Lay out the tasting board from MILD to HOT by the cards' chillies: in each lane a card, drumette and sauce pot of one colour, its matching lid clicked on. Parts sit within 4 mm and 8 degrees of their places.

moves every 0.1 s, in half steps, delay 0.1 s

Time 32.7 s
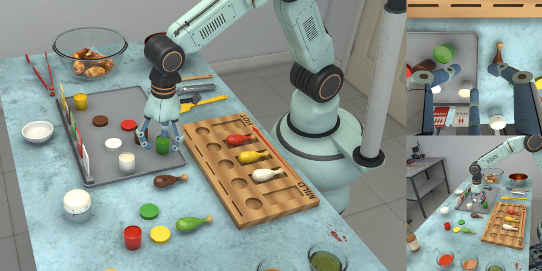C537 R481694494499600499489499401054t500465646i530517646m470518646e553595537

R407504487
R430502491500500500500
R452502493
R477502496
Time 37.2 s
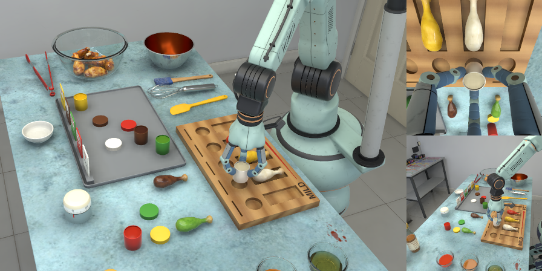C537 R536698478500600500489500401034t500475646i521513646m477513646e572587541

Rt500507498
R499502498
R498512501
R498524501
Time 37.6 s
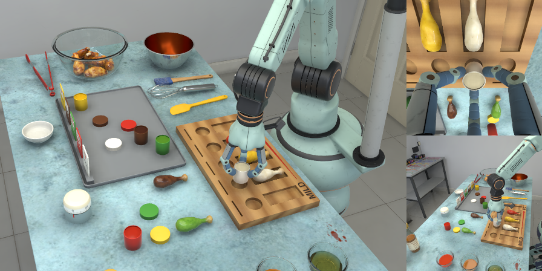C537 R536698478500600500489500401035t500475646i521512646m477513646e572587541

R500528500
R500526500t500505498i493496497m506496498
R501516502t500502499i498498499m502499499
R500504500500502500500t500499500i501501500m499501500
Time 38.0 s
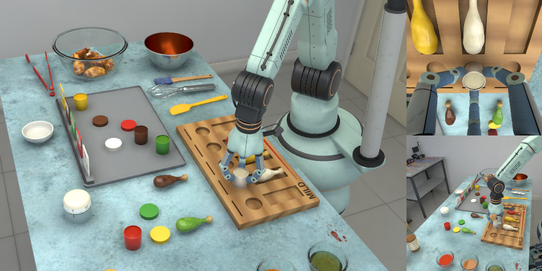C537 R536704478500600500490500401035t500475646i521512646m477513646e570588539

R500500500t500497500i503502500m497502500
Rt500495500i504502500m496502500
Rt500493500i507504500m494503500
Rt500495500i505503500m497502500
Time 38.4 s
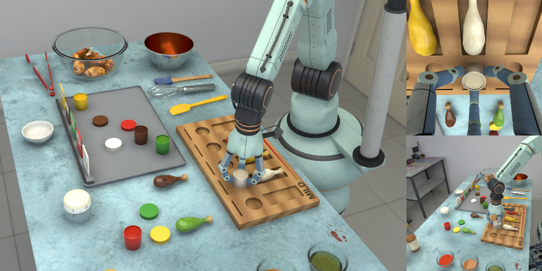C537 R536704478500600500489500401041t500472646i524514647m475514646e570589538

Rt500498500i503502500
hold
hold
R498482501
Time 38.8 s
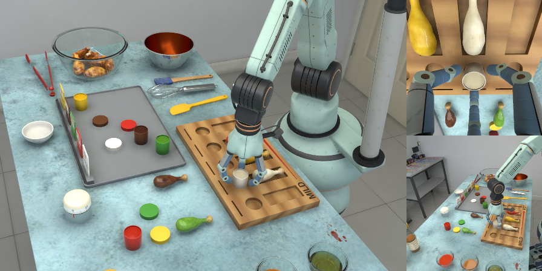C537 R536704478500600500489500401050t500467646i528517647m472516646e570589538

R491460499m500500501
R470444499
R446440500
R425454500
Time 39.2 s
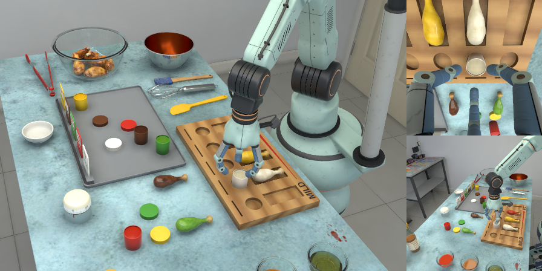C537 R531695478500600500489500401050t500467646i528517647m471517647e571588541

R409472499
R402490498
R400500498
R401506500
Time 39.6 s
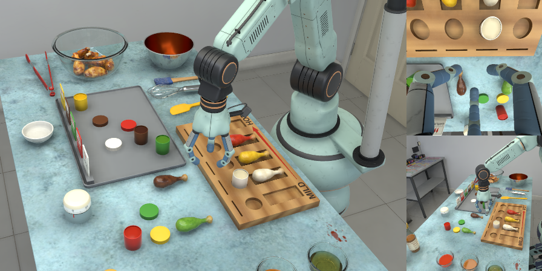C537 R511690478501600500489500401050t500467646i528517647m472516647e566590538

R403510499
R407520498
R416528499
R444532500
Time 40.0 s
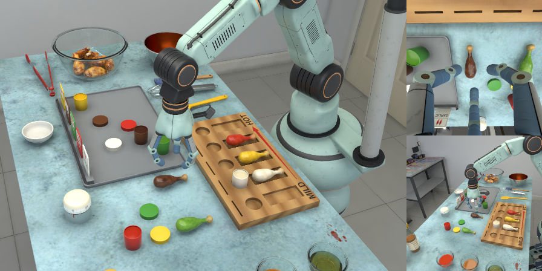C537 R490693478501600501488501401050t500467646i528517647m472516647e554597531

R470530501
R489518500
hold
hold
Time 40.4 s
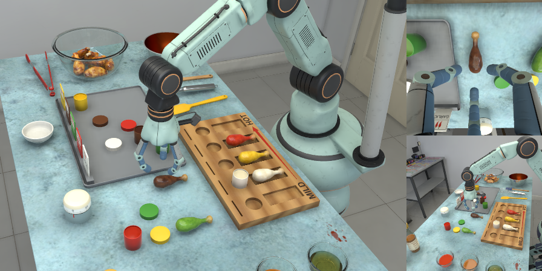C537 R484698478501600501489501401050t500467646i528517647m472516647e547602528

hold
R501518497
R500534496498498501500
R501540497
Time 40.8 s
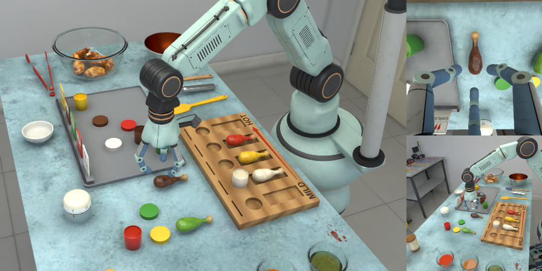C537 R484701478500600500489500401050t500467646i528517647m472516647e547602528

R500540500t500505500i496497500m505497500
R500536500
R500530500t500505500i496497500m505497500
R500518500t500505500i496498500m505497500
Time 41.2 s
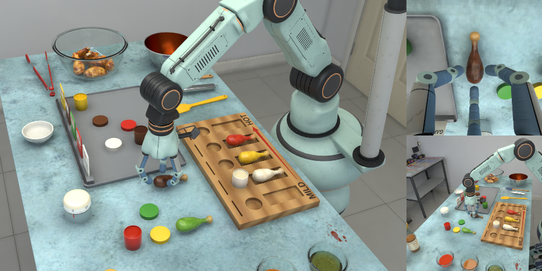C537 R484709477500600500489500401042t500471646i526515647m475514647e545604526

R500506500t500505500i496498500m505497500
Rt500505500i496498500m505497500
Rt500502500i495497500m505497499
Rt500502499i496498499m504497498
Rt500506497i491495496m509495495
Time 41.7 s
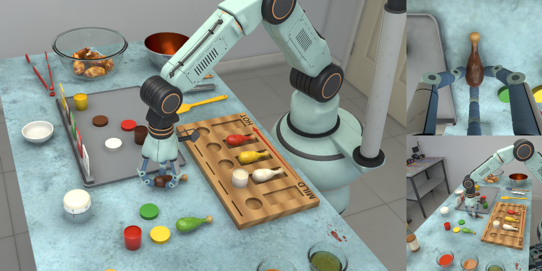C537 R484710477500600500489500401033t500476647i522513647m480512648e544605525

Rt500511495i487492493m514492492
Ri487492493m514492493
hold
Rm513493494
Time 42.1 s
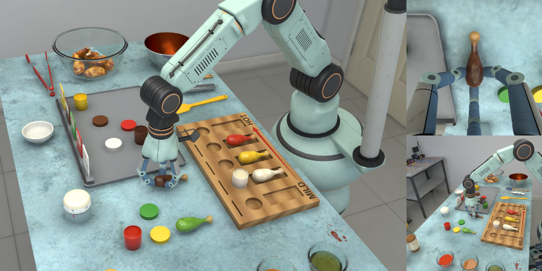C537 R485711477500600500489500401030t500477646i521512646m481511646e544605525

R500496500
R502480499
R508458499
R529438497
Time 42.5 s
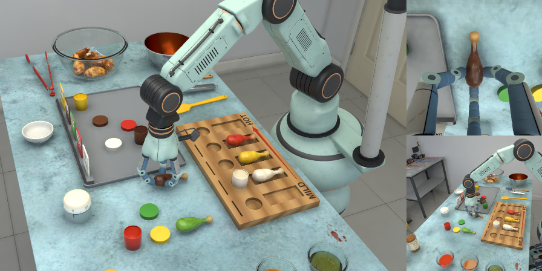C537 R485709477500600500489500401030t500477646i521511646m481511646e545605526

R551428493
R571438489
R587454485
R595470484
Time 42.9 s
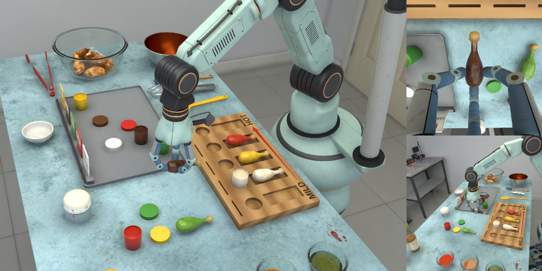C537 R495695476500600499489499401030t500477646i521511646m481511646e554597530

R599482485
R601492484501500497500
R601498484
R603502483
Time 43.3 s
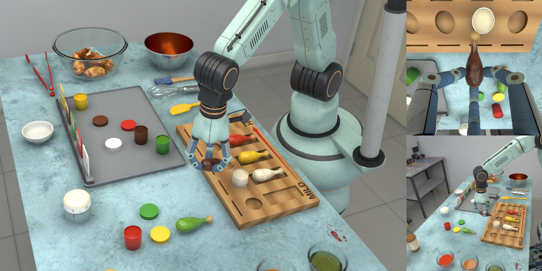C537 R516690472499600500489500401030t500477646i521511646m481511646e565591535

R601504484
R602508486
R599516485
R593528485
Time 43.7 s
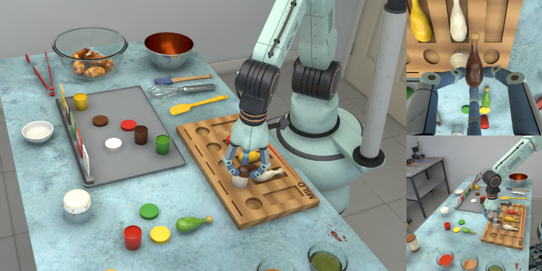C537 R539691469500600500489500401030t500477646i521511646m481511646e572588539

R583538487
R555540491
R526538494
R507524497
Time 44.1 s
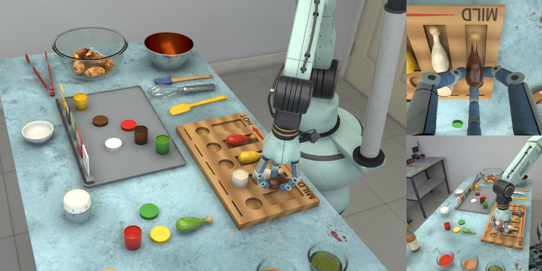C537 R556699466500600500490500401030t500477646i521511646m481511646e574588537

hold
hold
hold
R499510503
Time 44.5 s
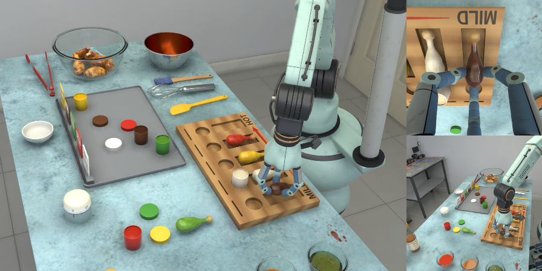C537 R557702465501600500490500401030t500477646i521511646m481511646e574588535

R499522503
R500526500
R500522500500498500500t500508497i491494496m509495496
R500512500t500503499i497498499m503498499
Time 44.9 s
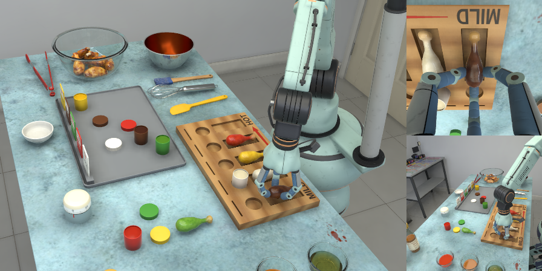C537 R557705466501600500490500401030t500477646i521511646m481511646e573589533

Rt500499500i501501500m499501500
Rt500497500i503502500m497502500
Rt500495500i504502500m496502500
R500500500t500494500i505503500m493504500
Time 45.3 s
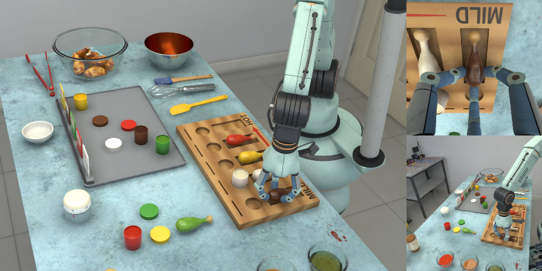C537 R557707466501600500490500400034t500475646i523513646m479512646e573589532

Ri503502500m495503500
hold
hold
hold
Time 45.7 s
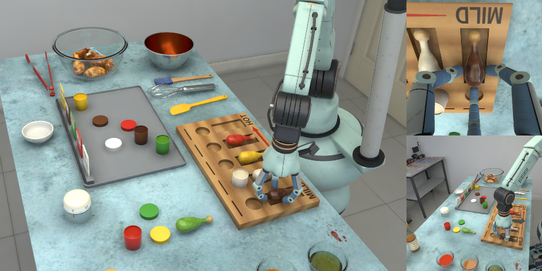C537 R557707466501600500490500400045t500469646i527515646m474515646e573589532

R495482498
R487462494
R464450486498500501500
R440448474t500496500i504502500m496502500
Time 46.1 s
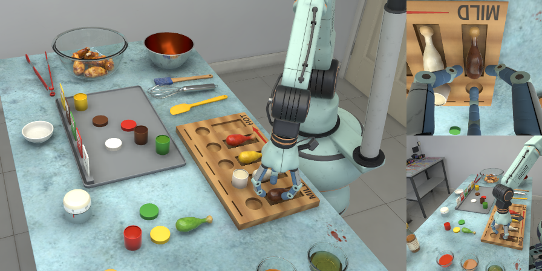C537 R554702465501600499490499400045t500469646i527515646m473515646e573589534

R420458467496502501500
R412474462
R407484461497500503500
R407492459495500504500
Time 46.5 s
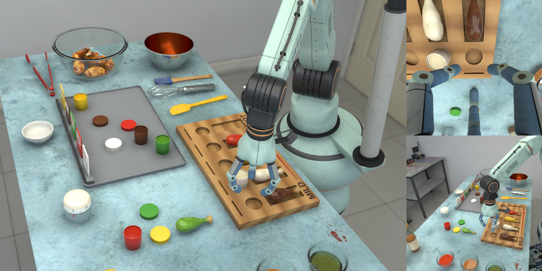C537 R537693457500600497490497401053t500465646i530517646m470517646e570591532

R407498459494500502500
R407502459494500502500
R407502459495500504500
R407504459495500504500
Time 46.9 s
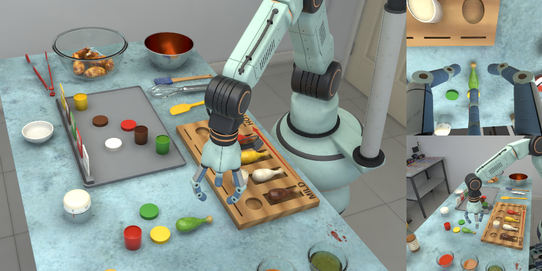C537 R516693449499600494490494401054t500465646i530517646m470517646e561597523

R407504461495502504500
R407504461495502504500
R407504461494500502500
R407504459494500502500
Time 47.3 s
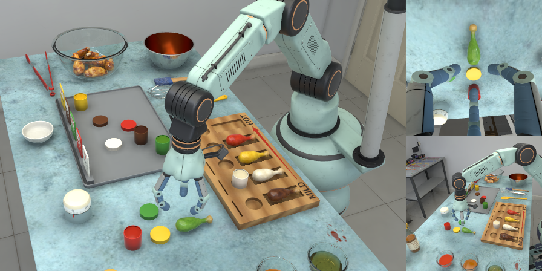C537 R496694440497600491489491401054t500465646i530517646m470517646e551607514

R409504461495500504500
R414504463495500504500
R434502470
R455502479497500503500
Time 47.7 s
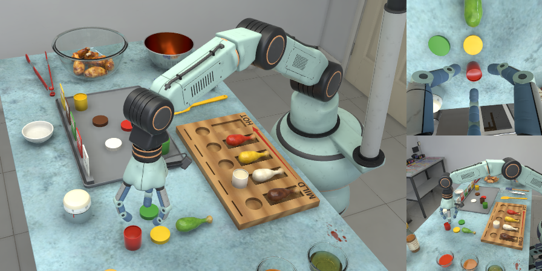C537 R477695432496599489489488401054t500465646i530517646m470517646e539625505

R479500489
hold
R500498500498500501500
hold
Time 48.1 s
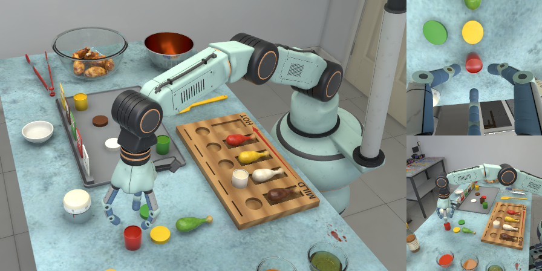C537 R472695430495599488489487401054t500465646i530517646m470517646e535633502

hold
R499518498
R499536496
R498544494
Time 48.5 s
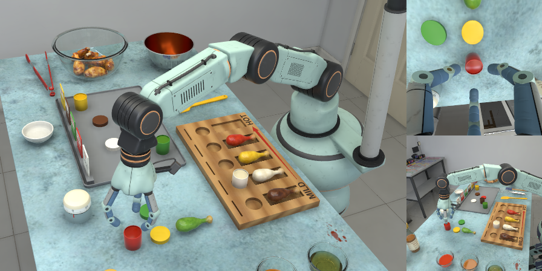C537 R472698430495599487489487401054t500465646i530517646m470517646e535633502

R499542496t500504500i496498500m504498500
R500538500
R500532500t500504500
R500518500t500504500i496498500m504498500
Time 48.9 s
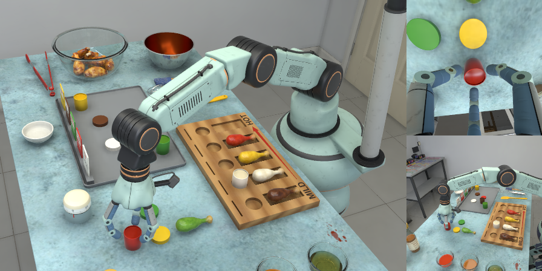C537 R472706430495599487489487401047t500468646i528516646m472516646e535635501

R500506500t500504500i496498500m504498500
Rt500504500
Rt500504500i496498500m504498500
Rt500504500i496498500m504498500
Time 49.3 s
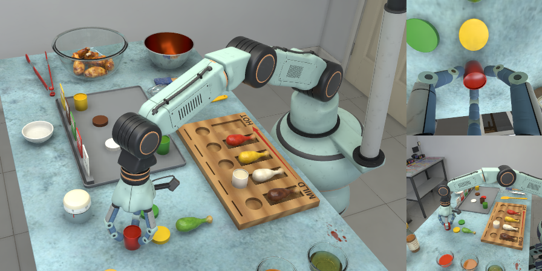C537 R472708430495599487489487401038t500473646i524514646m476514646e535635501

Rt500501500i501500500m501500500
Rt500503499i495497498m505497498
Rt500507497i490494495m510494495
Rt500510496i485492494m513492494
hold
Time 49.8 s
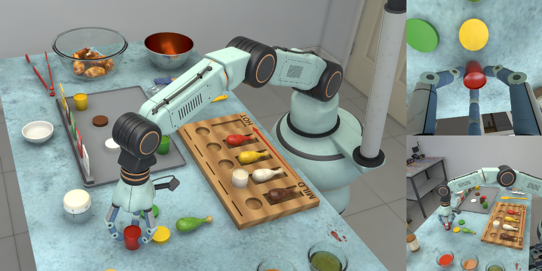C537 R472708430495599487489487401036t500474646i523513646m478513646e535635501

R500496500i487493495
R501480504
R506458509
R517438528
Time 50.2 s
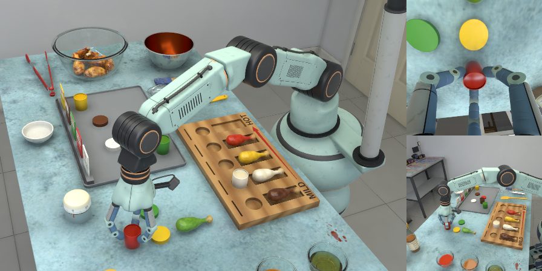C537 R472706430495599487489487401034t500475646i522512646m478512646e535634501

R528430549
R538436569
R545450581502502499500
R549466586
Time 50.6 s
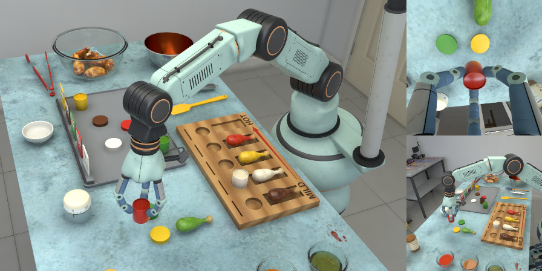C537 R478693439495599487490486402034t500475646i522512646m478512646e541618510

R552476587
R552482589503500497500
R551486592
R551492592
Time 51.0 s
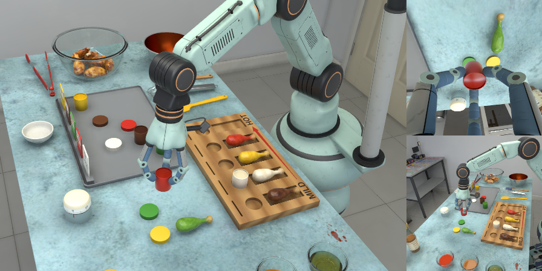C537 R489686458495599487489487402034t500475646i522512646m478512646e552600526

R550496590
R551496592
R552498589504500499500
R553500591
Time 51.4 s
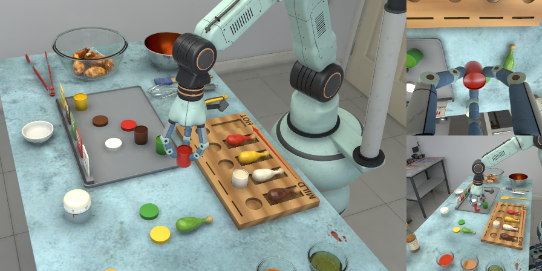C537 R500685478495599488489487401034t500475646i522512646m478512646e564590540

R551504592
R551512592
R549520586
R545536581
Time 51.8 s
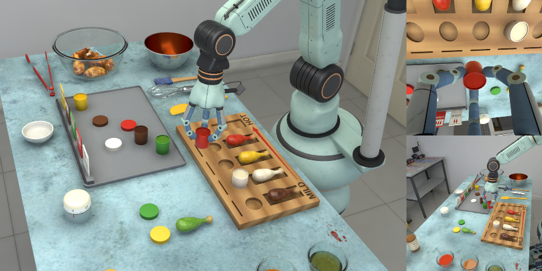C537 R511686498495599488489488401034t500475646i522512646m478512646e577585552

R537548567504500499500
R524550544
R512540519
R504524505
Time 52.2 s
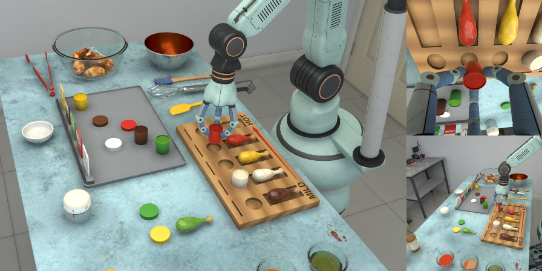C537 R520695513496599490489489401034t500475646i522512646m478512646e584583556

hold
hold
hold
R495512504
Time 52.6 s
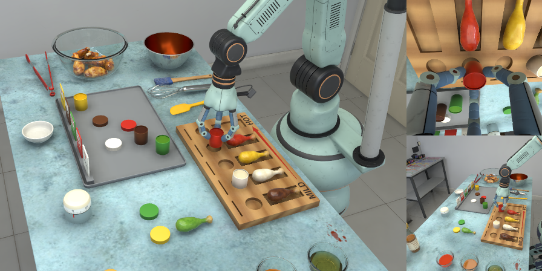C537 R520698513496599490489490401034t500475646i522512646m478512646e583583555

R494522507
R495526504
R498524501t500507498i491494497m509496497
R500516500t500502499i497498499m503498499
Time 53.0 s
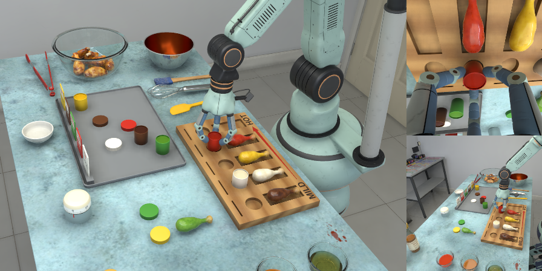C537 R519703514496599490489490401034t500475646i522512646m478512646e580584554

Rt500499500i501501500m499500500
Rt500497500i502502500m497501500
Rt500495500i504503500m496502500
Rt500494500i505503500m495503500
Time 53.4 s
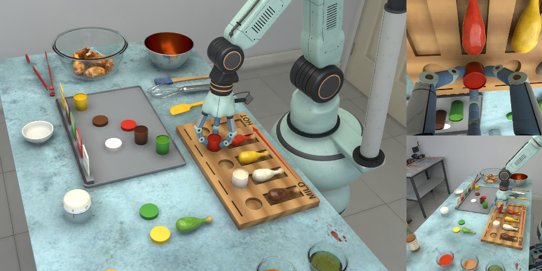C537 R519704514496599490489490401039t500472646i524514646m476513646e579584553

hold
hold
hold
hold
R496478501
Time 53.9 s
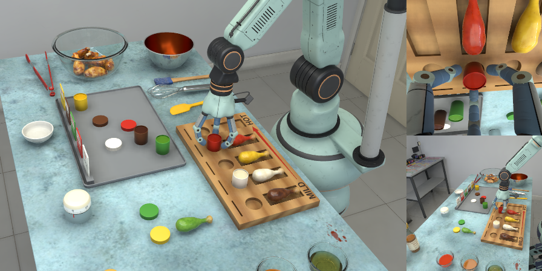C537 R519704514496599490489490401049t500467646i528516646m472516646e579584553

R489454504500502500500t500498500i502501500m498502500
R465440516499508498500
R440438528501516497500
R417458535502520499500
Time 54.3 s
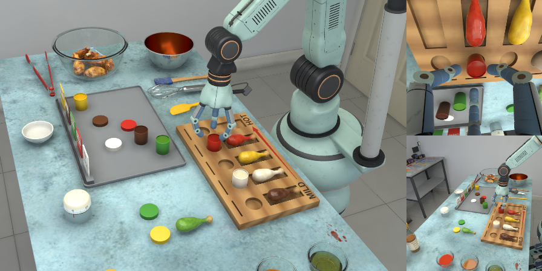C537 R516696516496599490486490402052t500466646i529517646m470517646e582584555

R405480542502524499500
R399496544502524499500
R397502545502524499500
R401506543502524499500
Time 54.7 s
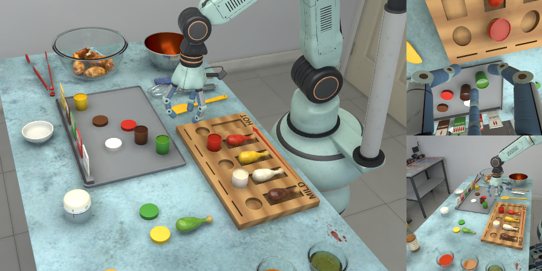C537 R496690525496600491469491405054t500465646i530517646m470517646e572586551

R399506544502526499500
R399506544501526502500
R399506544501526502500
R399506544503524501500
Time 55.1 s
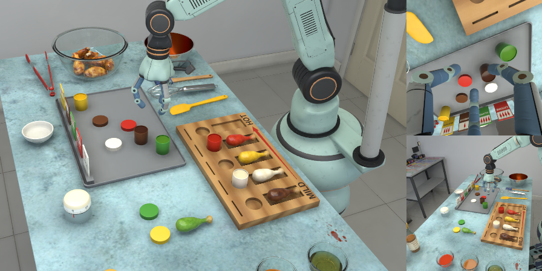C537 R474691535496600493452492413054t500465646i530517646m470517646e555592550

R399506544503524501500
R401506543501524502500
R401506543501524502500
R399506544502524499500
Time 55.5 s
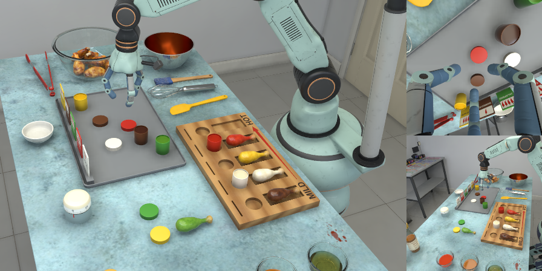C537 R452692545495600494436493423054t500465646i530517646m470517646e538602552

R397506545502526499500
R397506545501526502500
R405504542501522504500
R426502531501518502500
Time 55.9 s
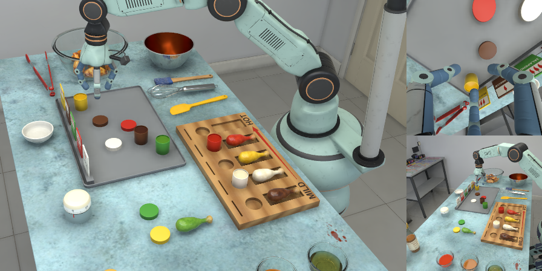C537 R430694555495600496423494437054t500465646i530517646m470518646e520620556

R450502520501512502500
R474502510501506502500
R491500504
hold
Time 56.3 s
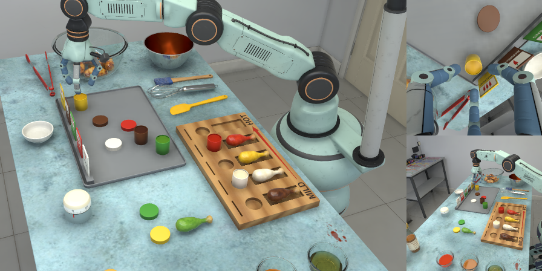C537 R418695560495600497417494445054t500465646i530517646m470518646e509638560

hold
R500518500
R502536499
R500542500
